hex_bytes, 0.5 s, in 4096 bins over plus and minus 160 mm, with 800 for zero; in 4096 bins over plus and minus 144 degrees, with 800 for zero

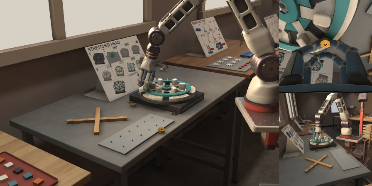R 15 491 1465, -23 97 9, -36 0 -93, 21, tips 18 -19 146, 18 18 146, -18 5 141, -18 -5 141. Base. Camera 584, -1 34 94, 100 2 0

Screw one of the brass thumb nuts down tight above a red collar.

8067DF7F98257FF890F4C80080B7F18007F37F680080080080080E7FD800800800
